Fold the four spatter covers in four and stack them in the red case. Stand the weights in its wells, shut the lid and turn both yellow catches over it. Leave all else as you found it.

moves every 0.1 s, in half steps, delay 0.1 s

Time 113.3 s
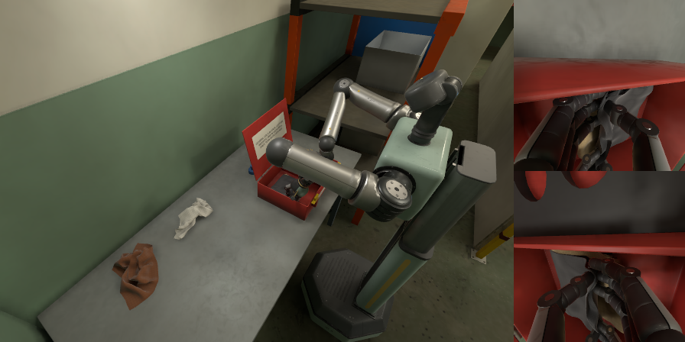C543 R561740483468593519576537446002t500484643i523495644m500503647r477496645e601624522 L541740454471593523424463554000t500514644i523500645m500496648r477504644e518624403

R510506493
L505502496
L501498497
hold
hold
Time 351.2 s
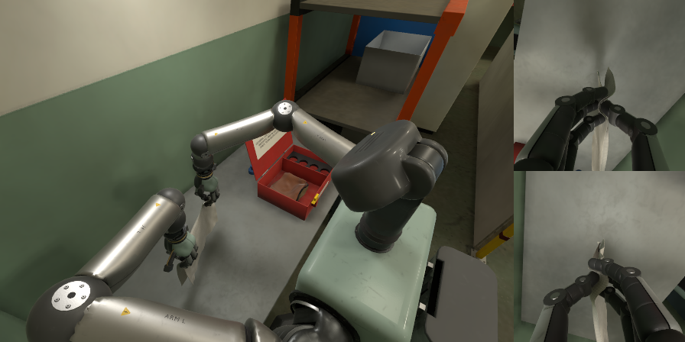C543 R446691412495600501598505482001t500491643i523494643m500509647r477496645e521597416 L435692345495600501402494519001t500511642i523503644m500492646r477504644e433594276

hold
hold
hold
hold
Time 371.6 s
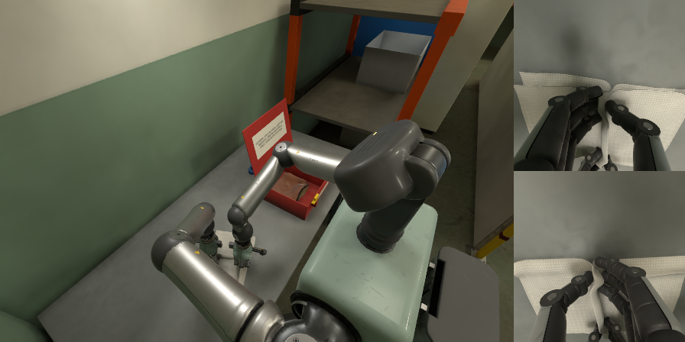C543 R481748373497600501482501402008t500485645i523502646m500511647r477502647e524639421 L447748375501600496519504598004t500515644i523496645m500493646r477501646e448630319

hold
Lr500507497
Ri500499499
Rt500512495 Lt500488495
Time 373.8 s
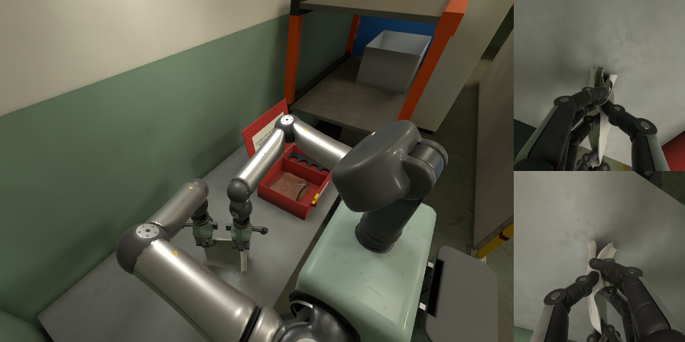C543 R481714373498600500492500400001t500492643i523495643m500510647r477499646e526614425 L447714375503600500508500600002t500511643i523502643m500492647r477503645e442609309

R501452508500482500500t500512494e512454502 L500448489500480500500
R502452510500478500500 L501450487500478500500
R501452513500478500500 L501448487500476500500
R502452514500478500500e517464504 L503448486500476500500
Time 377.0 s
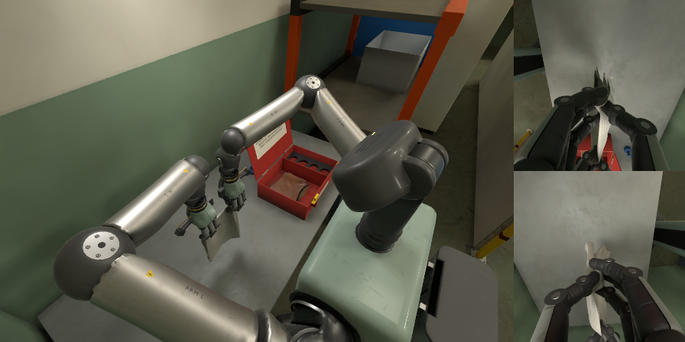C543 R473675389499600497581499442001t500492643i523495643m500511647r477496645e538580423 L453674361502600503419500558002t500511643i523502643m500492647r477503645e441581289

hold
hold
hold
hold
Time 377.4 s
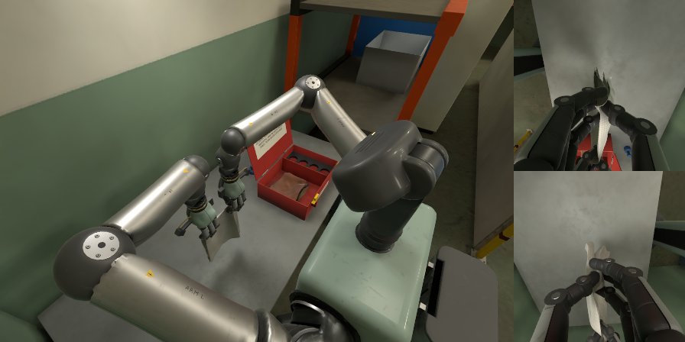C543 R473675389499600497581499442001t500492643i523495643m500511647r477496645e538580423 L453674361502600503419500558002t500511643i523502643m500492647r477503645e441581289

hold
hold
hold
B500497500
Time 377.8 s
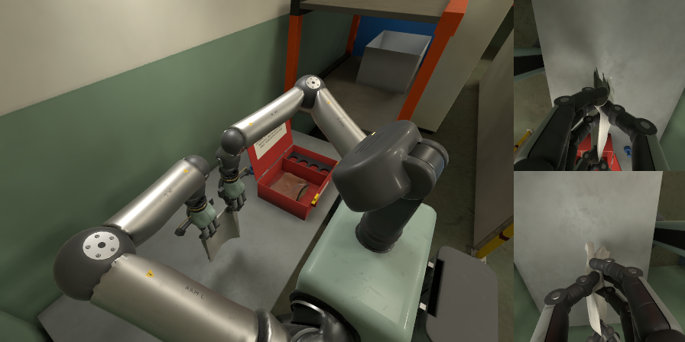C543 R473675389499600497581499442001t500492643i523495643m500511647r477496645e538580423 L453674361502600503419500558002t500511643i523502643m500492647r477503645e441581289

B499491500
B499483500
B499475500
L508498503 B499467500
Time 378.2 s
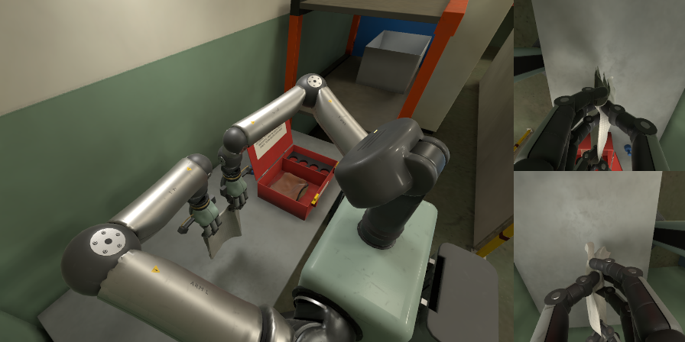C543 R477675394499600497581499442001t500492643i523495643m500511647r477496645e543580428 L457674366503600503419500558002t500511643i523502643m500492647r477503645e445581294

B498460500
B498454500
B498449500
B498444500
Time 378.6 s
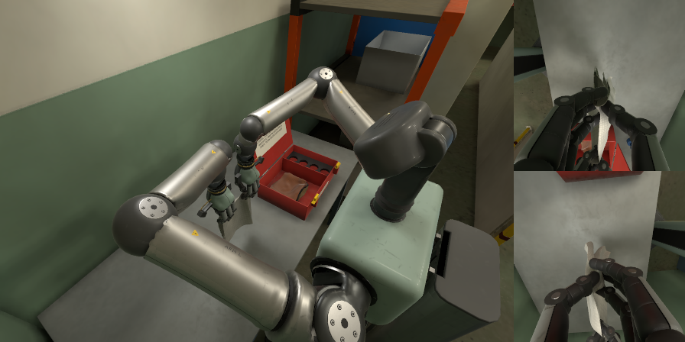C543 R490675410499600497581499442001t500492643i523495643m500511647r477496645e555580444 L469674382502600503419500558002t500511643i523502643m500492647r477503645e457581309

B497439500
B497436500
B497433500
B497431500
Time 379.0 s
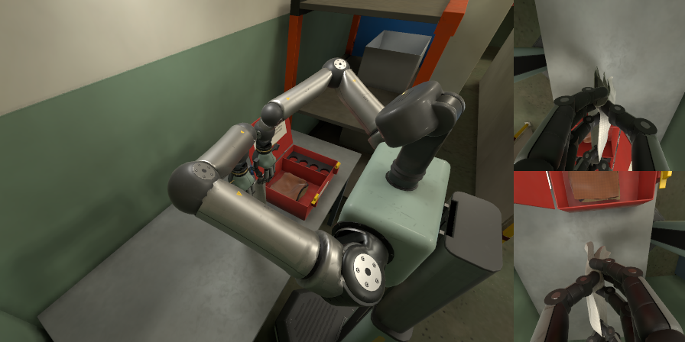C543 R507675432499600497581499442001t500492643i523495643m500511647r477496645e572580466 L487674404503600503419500558002t500511643i523502643m500492647r477503645e475581331

B497431500
B498431500
B498433500
B497434500
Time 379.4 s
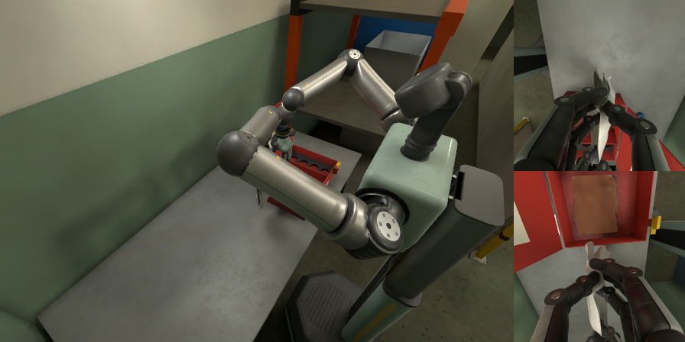C543 R526675456499600497581499442001t500492643i523495643m500511647r477496645e590580490 L505674428502600503419500558002t500511643i523502643m500492647r477503645e493581356

B497439500
B497442500
B498447500
B498452500
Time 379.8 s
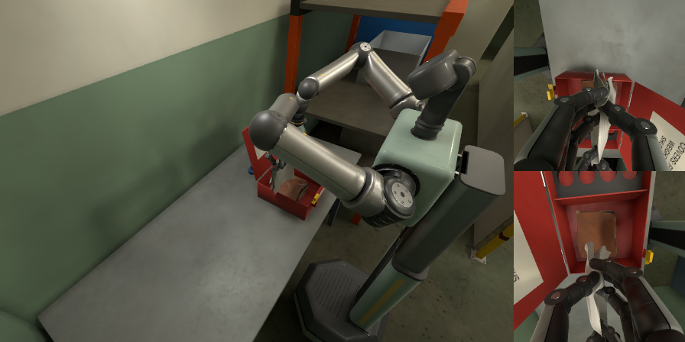C543 R542675477499600497581499442001t500492643i523495643m500511647r477496645e606580510 L521674449502600503419500558002t500511643i523502643m500492647r477503645e509581376

B498459500
B498466500
B499473500
B499480500
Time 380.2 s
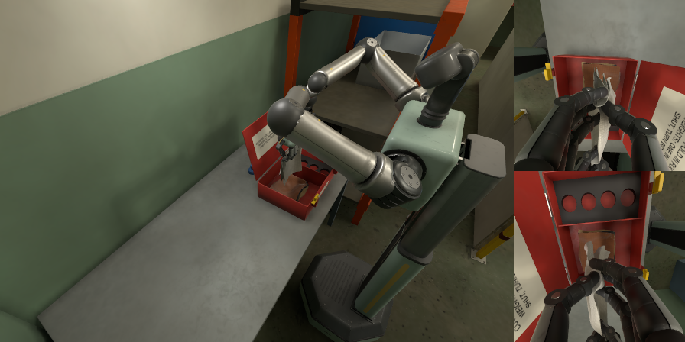C543 R551675489499600497581499442001t500492643i523495643m500511647r477496645e616580522 L531674461502600503419500558002t500511643i523502643m500492647r477503645e518581388

B500488500
hold
hold
hold
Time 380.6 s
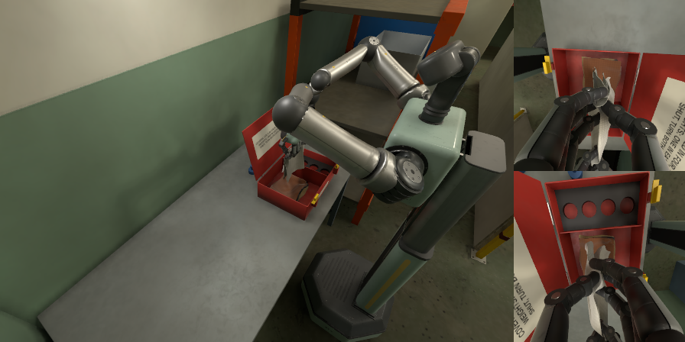C543 R553675491499600497581499442001t500492643i523495643m500511647r477496645e617580525 L533674463502600503419500558002t500511643i523502643m500492647r477503645e520581390

hold
hold
hold
hold
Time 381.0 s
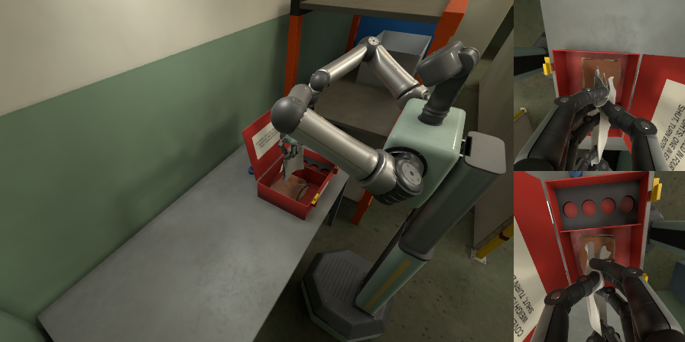C543 R553675491499600497581499442001t500492643i523495643m500511647r477496645e617580525 L532674463502600503419500558002t500511643i523502643m500492647r477503645e520581390

hold
hold
R501498497500500500500 L501498497
hold
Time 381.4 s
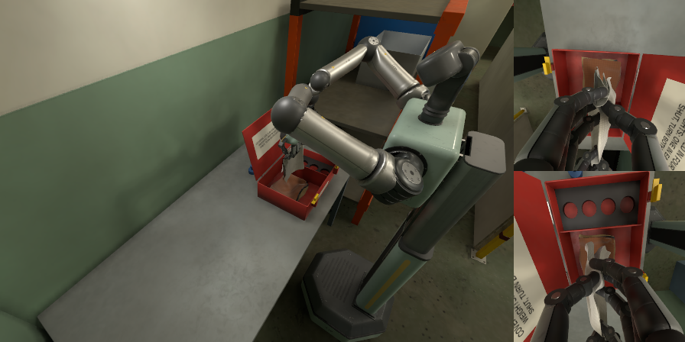C543 R552675491499600497582499442001t500492643i523495643m500511647r477496645e617580525 L532674463502600503419500558002t500511643i523502643m500492647r477503645e520581390

hold
hold
hold
hold
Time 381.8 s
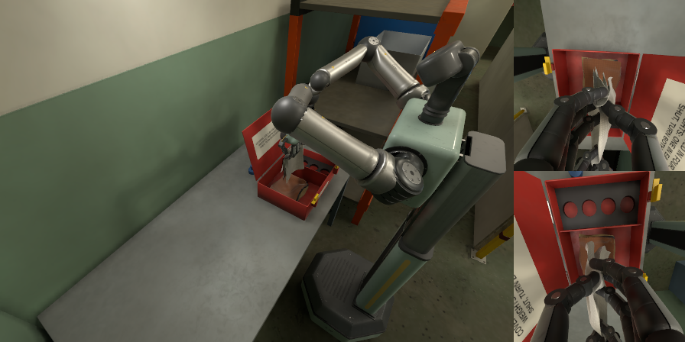C543 R552675491499600497582499442001t500492643i523495643m500511647r477496645e617580525 L532674463502600503419500558002t500511643i523502643m500492647r477503645e520581390

R502500499 L501500497
R496504502501502502500 L496504502501500502500
R492510506503502503500 L489510505503500503500
R484514509504500505500 L482514510504500505500
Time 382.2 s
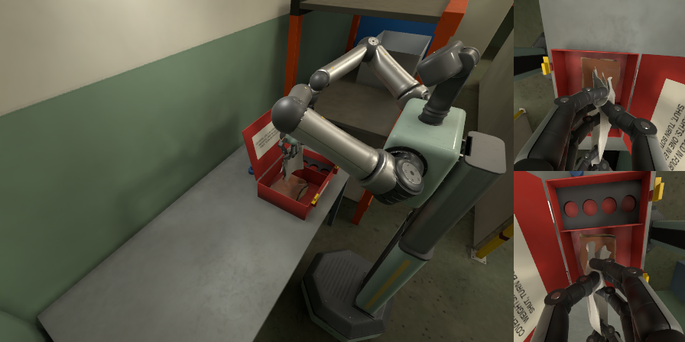C543 R551676492498600498581501442001t500492643i523495643m500511647r477496645e617581525 L531675464501600504419499558002t500511643i523502643m500492647r477503645e520581391

R477518512505500507500 L477518512504500505500
R473520514505500507500 L473522514505500507500
R471522514505500507500 L470524517506500508500
R471522514506502508500 L472524516506500508500
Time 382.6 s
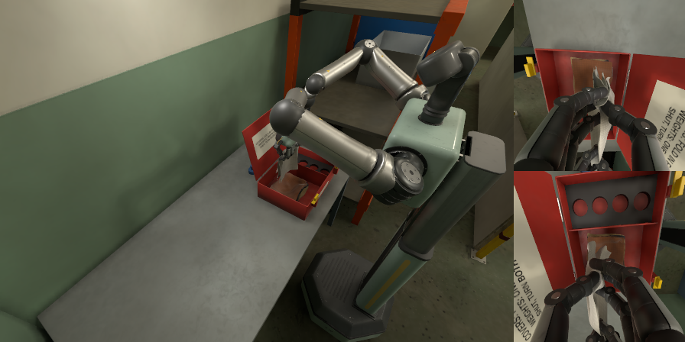C543 R545680495494600501581506442001t500492643i523495643m500511647r477496645e614583524 L525680467497600507419493558002t500511643i523502643m500492647r477503645e519584393

R471522514504502509500 L472524516506500508500
R473524514504500509500 L474522515506500508500
R477526512506500508500 L478526514505500507500
R482530510506500508500 L483532512505500507500
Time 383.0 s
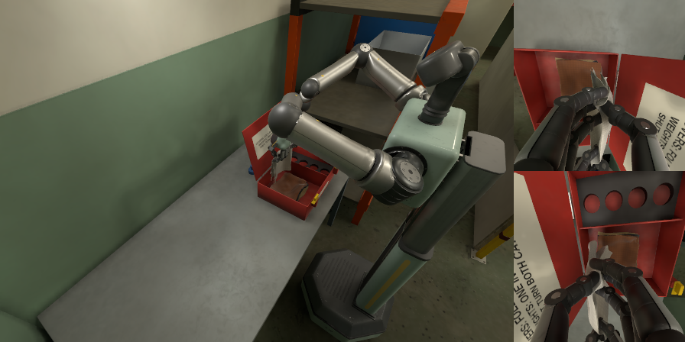C543 R539686499488599505580513442001t500492643i523495643m500511647r477496645e611587524 L519686471491599510419487558002t500511643i523502643m500492647r477503645e518588395

R488536507506500508500 L488536507505500507500
R492540506505500507500 L492538506505500507500
R494540502503500507500e487522499 L493540505505500507500
R496540502503500507500 L497542503505500507500
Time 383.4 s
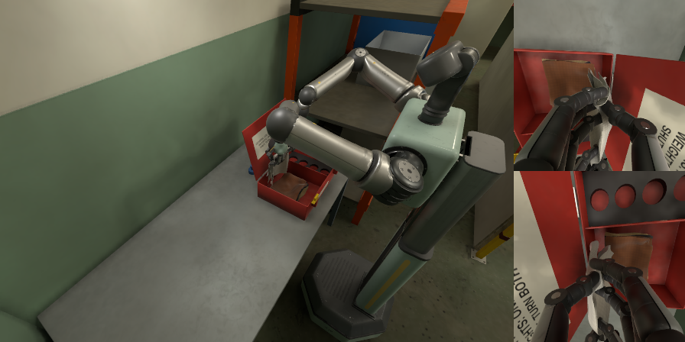C543 R536695500483598508580519443001t500492643i523495643m500511647r477496645e608591524 L516695473487598513420482557002t500511643i523502643m500492647r477504645e517593396

R500540500505500507500 L500540500506500508500
R507538495505500507500 L507536495507500506500e497516503
R513536490503500507500 L513536490507500506500e496516502
R521534487503500507500 L521534487505500507500
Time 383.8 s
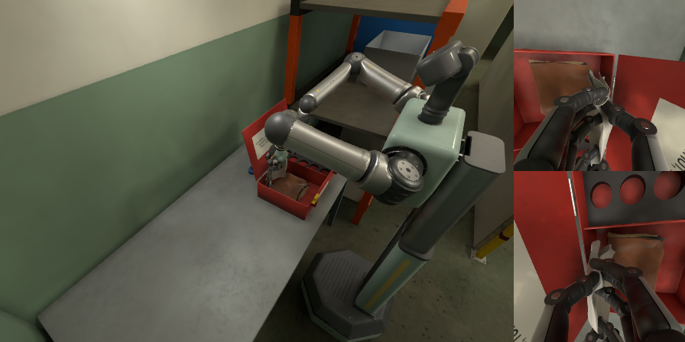C543 R537704500478597511579524443001t500492643i523495643m500511647r477496645e607596525 L517704473482597518421475556002t500511643i523502643m500492647r477504645e516597397

R522532484505500507500 L523534484504500505500
R525532483504500505500 L525532483504500505500
R526532480504500505500 L526532480504500505500
R527532482502500506500 L526530480504500505500
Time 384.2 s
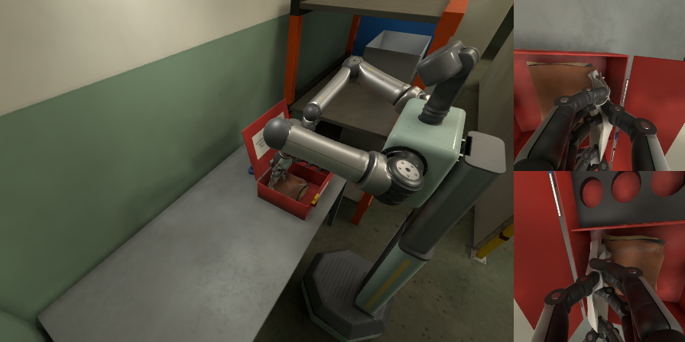C543 R541711496474596515577529444001t500492643i523495643m500511647r477496645e606601526 L522712469478596520422471556002t500511643i523502643m500492647r477504645e515601397

R529530481502500504500 L526530480
R529528481502500504500 L528530479502500504500
R526530480503500503500 L527530482502500506500
R526530480503500503500e489518494 L528530479
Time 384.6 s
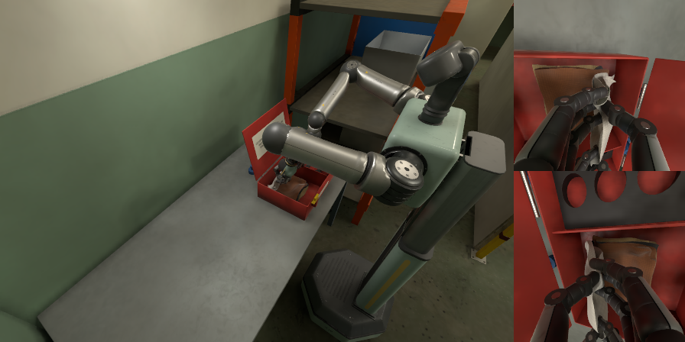C543 R547719492472595516577532445001t500492643i523495643m500511647r477496645e605605526 L527719465475594522423467555002t500511643i523502643m500492647r477504645e515606398

R528530479502500504500e488516492 L526530480503500503500
R528530479502500504500e489522494 L528530479503500503500
R529528481503500503500 L528530479502500504500
R527528482 L527528482
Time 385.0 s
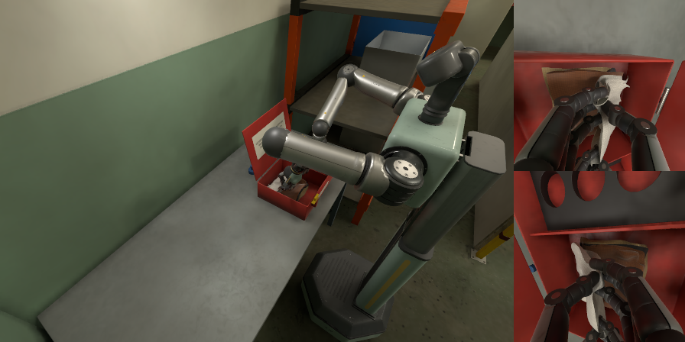C543 R553725488470594518576535445001t500492643i523495643m500511647r477496645e603609524 L533725461473593524424464555002t500511643i523502643m500492647r477504645e515611400

R526530480502500504500 L528530479501500502500
R528528479e494540501 L526528480502500504500
R528528479503500501500e500552504 L528528479
R527526482 L527526482e502534504
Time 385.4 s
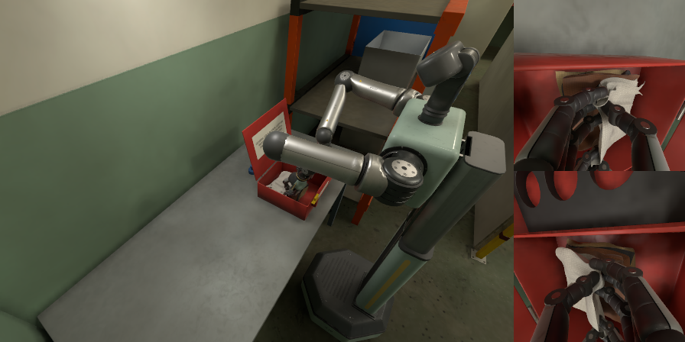C543 R558732484468593519575537446001t500492643i523495643m500511647r477496645e602617524 L538732457471593524425463555002t500511643i523502643m500492647r477504645e516616403

R523524484 L525526483e496542495
R520520485 L518520486e499534494
R514514487 L513512490
L508504494
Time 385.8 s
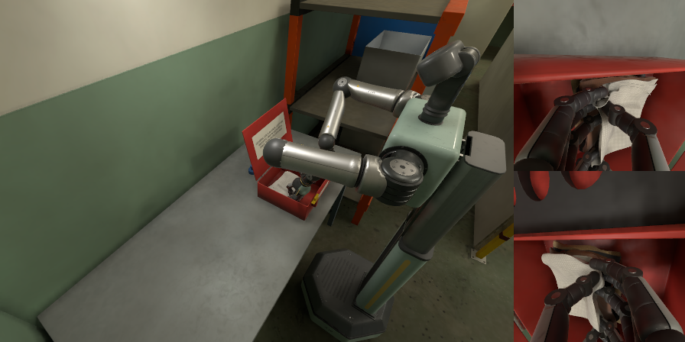C543 R562737481468593520575537446001t500492643i523495643m500511647r477496645e600622523 L542737454471593524425463555002t500511643i523502643m500492647r477504645e515623402

hold
R503498501
hold
hold
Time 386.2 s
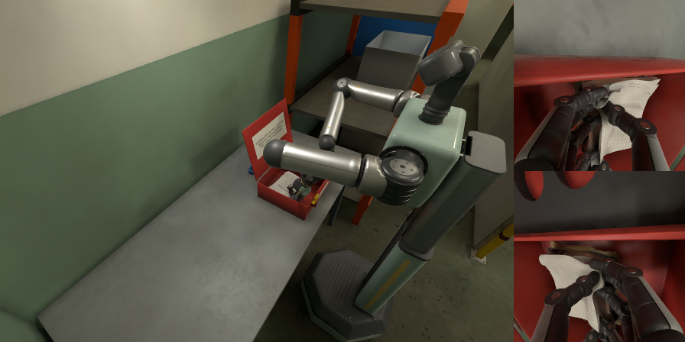C543 R563737481468593520575537446001t500492643i523495643m500511647r477496645e601622523 L543737454471593524425463555002t500511643i523502643m500492647r477504645e515623403

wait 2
L503498501
hold
L502500499
hold
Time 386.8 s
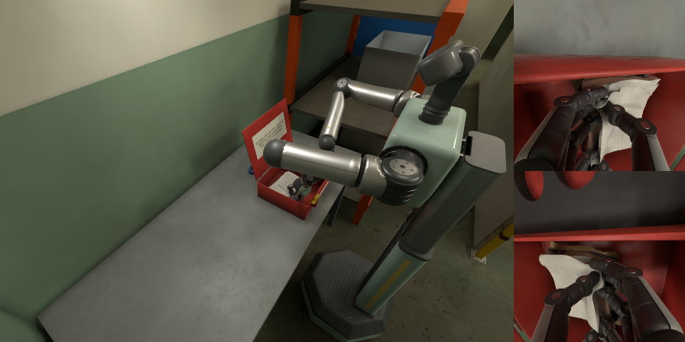C543 R563737481468593520575537446001t500492643i523495643m500511647r477496645e601622523 L543737454471593524425463555002t500511643i523502643m500492647r477504645e516623403

hold
Lr500505497
R503498497t500507496i500504501m500492496r500500498 Lt500492496i500496500m500508496r500500498
Rt500495500i500516503m500502498r500514501 L504496498500498500500t500503500i500485503m500496499r500487502
R503498497499500498500t500484502i500527504m500512499r500521501 Lt500513501i500476503m500486499r500479501
R504498498t500481503i500522503m500514500r500525502 L504498498499500498500t500516503i500480503m500484500r500474502
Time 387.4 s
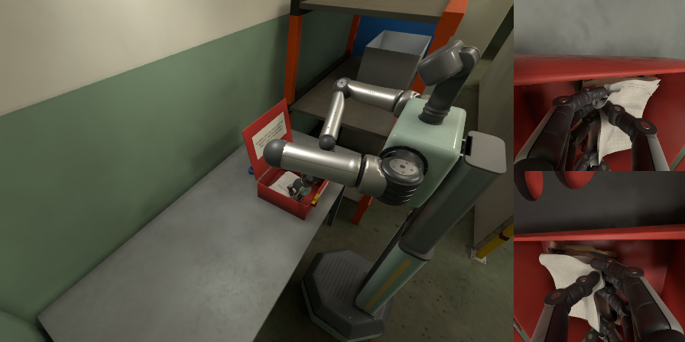C543 R563737481469593520575537446003t500491642i523502644m500511646r477501645e600622523 L543737454471593524425463554004t500511643i523495644m500490647r477498645e516623403

R504498498t500483502i500518501m500514500r500521501 L505498496t500515502i500483501m500486500r500480501
R503498497497500499500t500490501m500507501r500513501 L503498497499500498500t500509501
R503496497t500496500i500506500 L503498497t500504500i500495500m500497500
R504496498r500502500 L504496498499500498500
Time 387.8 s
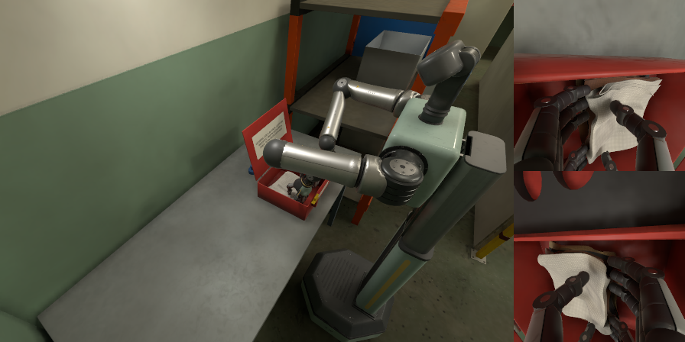C543 R563737481470593518576535445034t500474645i523523646m500525647r477524646e601622523 L543737453473593523424464554034t500526645i523476646m500475647r477476647e515623402

R504498498499500498500
R504498498 L503498497
hold
hold
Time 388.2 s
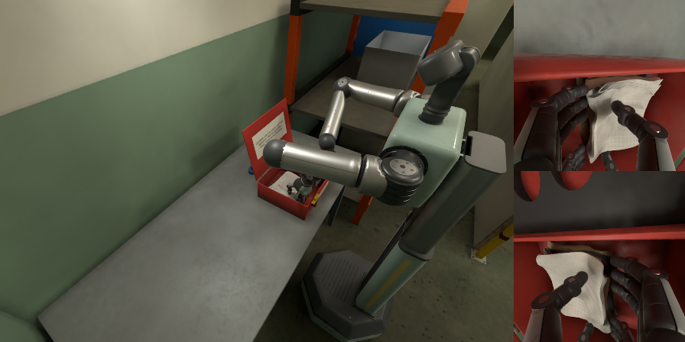C543 R564737481471594518576534445034t500474645i523525646m500525647r477525646e601622524 L544737453473594523424465555035t500527645i523475646m500475647r477475647e515623402

hold
R505500496496502495500 L507500497496500495500
R509500492493502490500 L510500493491500489500
R513500490489500485500 L513498490488500483500
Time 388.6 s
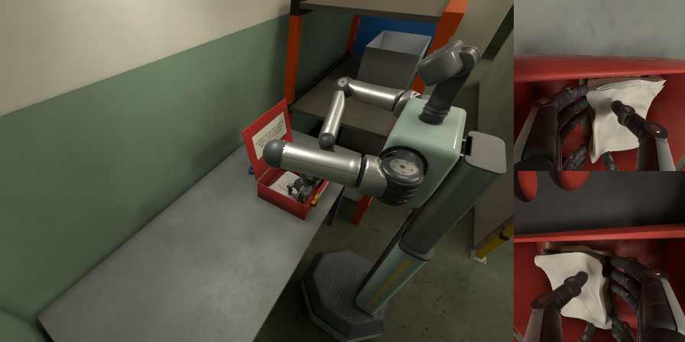C543 R564737480474595516577530444034t500474645i523525646m500525647r477525646e602622524 L545737452477595520423470556035t500527645i523475646m500475647r477475647e515623401

R517500488485498480500 L517498488485500480500
R519500488484500477500 L519500488484500478500
R519498488484500477500 L519498488482500477500
R516486491488500481500 L513486490485500480500
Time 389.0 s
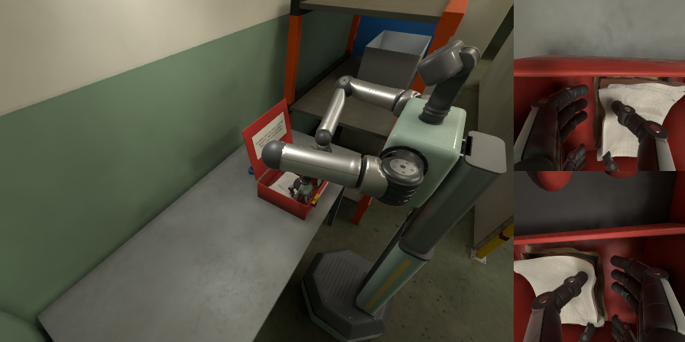C543 R568737477490599504580511442034t500474645i523525646m500525647r477525646e604621526 L549737450493599508419490558035t500527645i523475646m500475647r477475647e514622399

R509470496492500486500 L508470494490500487500
R505460496494500492500 L503460497494500492500
R504456498495500493500 L501456497496500495500
R501456508 L497456497497500497500
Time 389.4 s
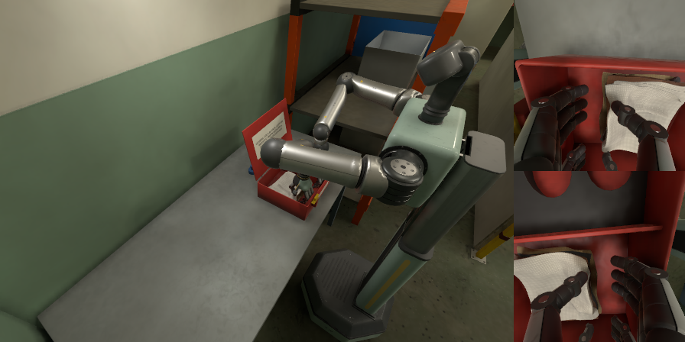C543 R569729476497600498581501441034t500473645i523525646m500525647r477525646e606616528 L550729449500600502419499558035t500527645i523475646m500475647r477475647e513617397

R503458518499500498500 L493458499
R503462523501500497500 L488462497e496466486
R502462525 L485462495498500501500e501468491
R505464526e523470512 L485462495
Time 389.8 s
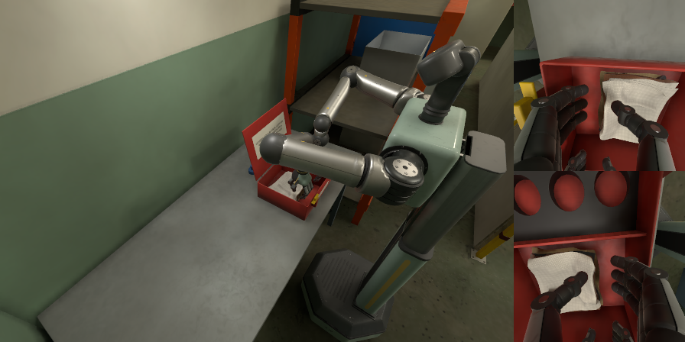C543 R570721481499600498581500441034t500473645i523525646m500525647r477525646e610610531 L547721449501600502419500558035t500527645i523475646m500475647r477475647e513610394

R505464528 L485464495
R504462529502500499500 L485462495
R504462529 L485462495498500501500
R503462527 L485462495
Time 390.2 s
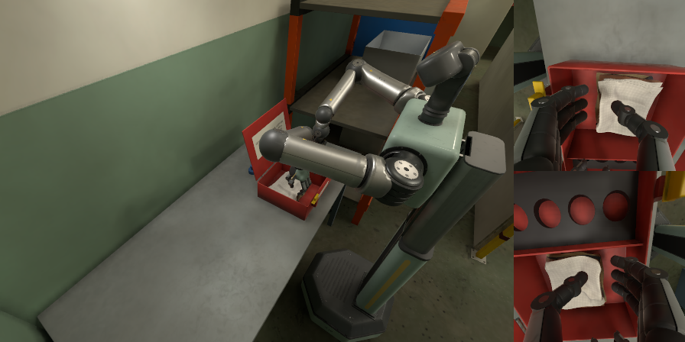C543 R570713488499600499581500441034t500473645i523525646m500525647r477525646e616604534 L543713448501600501419500558035t500527645i523475646m500475647r477475647e512605391

R503464527 L485462495
R505464528502500499500 L485464495
R505462526 L483464496498500501500
R504466524 L485466495
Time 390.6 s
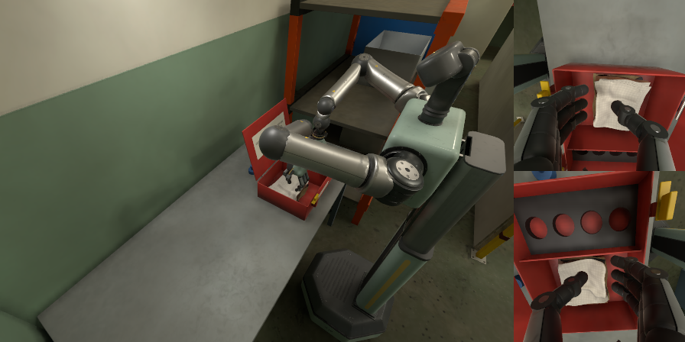C543 R571705494499600499581500441034t500473645i523525646m500525647r477525646e622599536 L540705447501600500419501558035t500527645i523475646m500475647r477475647e512600387

R503468523502500499500 L488468497
R503474518 L492474497
R501480513 L492480497
R502490506
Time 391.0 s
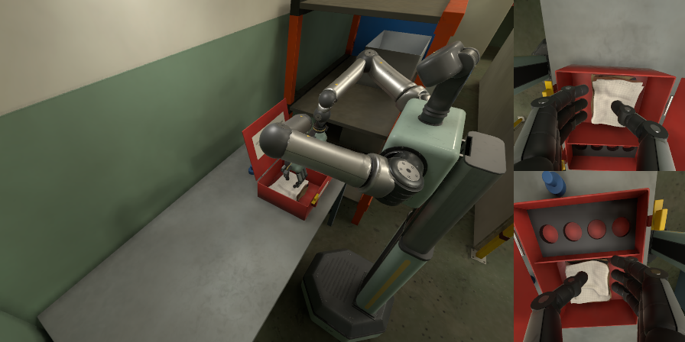C543 R571699498499600500581500441034t500473645i523525646m500525647r477525646e626596537 L537699447501600500419501558035t500527645i523475646m500475647r477475647e512597384

hold
hold
L491500484503500501500t500502500i500498500m500498500r500498500
L480502469504498498500t500505500i500494500m500495500r500495500e491500458
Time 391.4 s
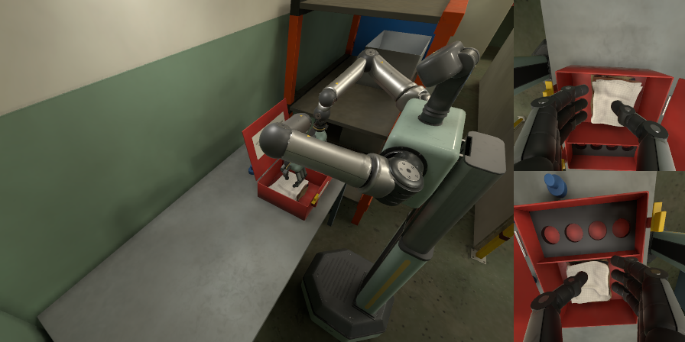C543 R571699499500600500581500441034t500473645i523525646m500525647r477525646e626596537 L536699446501600500419500558035t500527645i523475646m500474647r477475647e512597383

R501498497 L470504454507494497500t500506500i500494500r500494500e487504429
L460504443511494495500m500496500e488514405
L452506433513492495500e493518386
L449506431512492493500t500501500
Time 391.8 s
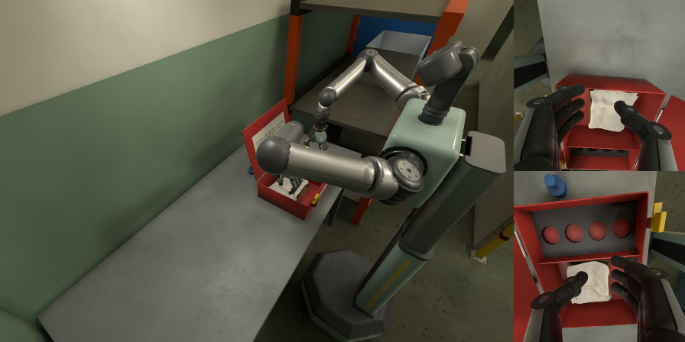C543 R571699498500600500581500441034t500473645i523525646m500525647r477525646e626596537 L527701434504600508416499554045t500532645i523470646m500470647r477469647e510599363

L449508431512492493500
L449508431513492495500
L448508429513492495500
L449506431513492495500
